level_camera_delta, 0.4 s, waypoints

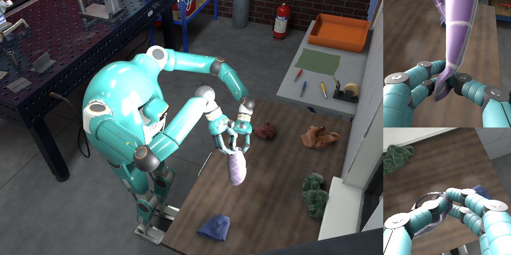R 109 937 828, 40 83 -38, -69 0 -73, 0, tips 0 -5 142, 12 6 145, -12 5 144. L 159 1146 998, -23 62 -75, -96 0 29, 0, tips 0 5 142, 12 -8 145, -12 -8 145. Base. Camera 2078, -3 70 71, 100 4 0

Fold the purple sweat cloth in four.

R463534505509493512500t500516491i500487494m500487493 L484483540524504491500t500485492i500515493m500515493 B500500500
